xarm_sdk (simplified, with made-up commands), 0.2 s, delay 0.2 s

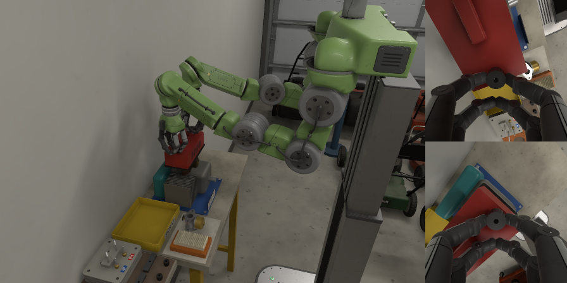R 537 -60 1131, 0 0 -100, -73 -68 0, 18, tips 18 -17 146, 18 18 147, -18 5 142, -18 -6 142. L 560 105 1130, 0 0 -100, -90 43 0, 19, tips 18 17 146, 18 -18 146, -18 -6 142, -18 5 142. Base. Camera 156 1039 1771, 23 -83 -51, -96 -27 0
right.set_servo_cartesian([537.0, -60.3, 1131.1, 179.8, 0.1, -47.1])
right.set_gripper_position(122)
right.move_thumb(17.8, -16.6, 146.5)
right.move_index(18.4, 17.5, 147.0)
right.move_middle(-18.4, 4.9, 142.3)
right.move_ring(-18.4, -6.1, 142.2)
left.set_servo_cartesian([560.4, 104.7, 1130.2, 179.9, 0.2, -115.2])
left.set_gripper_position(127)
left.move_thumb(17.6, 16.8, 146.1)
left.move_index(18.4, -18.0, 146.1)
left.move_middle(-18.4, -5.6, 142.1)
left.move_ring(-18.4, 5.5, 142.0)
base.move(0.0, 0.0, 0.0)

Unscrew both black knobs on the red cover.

right.set_servo_cartesian([531.9, -76.4, 1131.6, 180.0, 0.1, 8.6])
right.set_gripper_position(24)
right.move_thumb(18.8, 0.1, 139.4)
right.move_index(20.4, -10.6, 134.0)
right.move_middle(-18.4, -7.4, 135.9)
right.move_ring(-18.4, 5.6, 136.7)
left.set_servo_cartesian([542.7, 103.1, 1130.3, 180.0, 0.0, -59.4])
left.set_gripper_position(26)
left.move_thumb(18.1, -0.4, 138.5)
left.move_index(18.4, 6.1, 135.3)
left.move_middle(-18.4, 6.6, 136.0)
left.move_ring(-18.4, -6.7, 136.0)
base.move(0.1, -0.2, 0.0)
